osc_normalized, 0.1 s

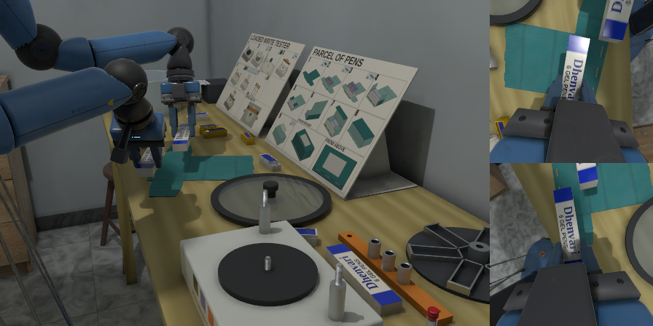R 363 -45 88, 32 46 -83, 82 -58 0, 33. L 520 89 84, -17 -31 -94, -81 58 -4, 33. Base. Camera 14 -869 413, 55 76 -36, 81 -59 -1

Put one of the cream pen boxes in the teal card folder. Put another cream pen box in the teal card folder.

[0.003, -0.001, -0.030, 0.000, 0.000, 0.000, 0.78, -0.001, -0.001, -0.032, -0.001, 0.024, 0.007, 0.79, 0.000, 0.000, 0.000]
